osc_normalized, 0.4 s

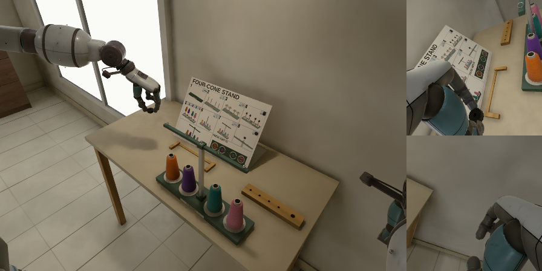R 776 -497 242, -1 -1 -100, 100 0 -1, 20, tips 24 30 133, 25 87 135, 9 54 93. L 589 367 222, 2 2 -100, -75 67 0, 10, tips 21 -38 153, 23 -80 154, 9 -56 79. Base. Camera 204 -492 789, 49 62 -61, 79 -61 1

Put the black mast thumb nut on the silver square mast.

[0.000, 0.000, 0.000, 0.000, 0.000, 0.000, 0.65, 0.000, 0.000, 0.000, 0.000, 0.000, 0.000, 0.000, 0.000, 0.000, -0.216, -0.421, 0.339, -0.005, 0.010, -0.109, 1.00, 0.000, 0.000, 0.000, 0.000, 0.000, 0.000, 0.000, 0.000, 0.000, 0.000, 0.000, 0.000]
